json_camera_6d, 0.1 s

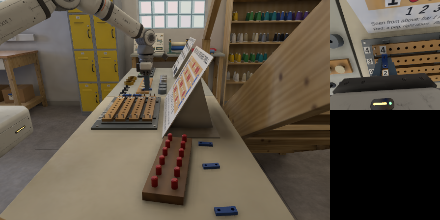R -84 -106 1054, 1 94 35, -2 35 -94, 15. Camera 348, -1 -94 -35
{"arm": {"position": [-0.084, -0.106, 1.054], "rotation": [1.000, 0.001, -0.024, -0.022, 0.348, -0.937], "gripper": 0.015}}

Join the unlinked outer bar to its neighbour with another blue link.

{"arm": {"position": [-0.086, -0.109, 1.082], "rotation": [0.999, 0.003, -0.032, -0.031, 0.359, -0.933], "gripper": 0.000}}
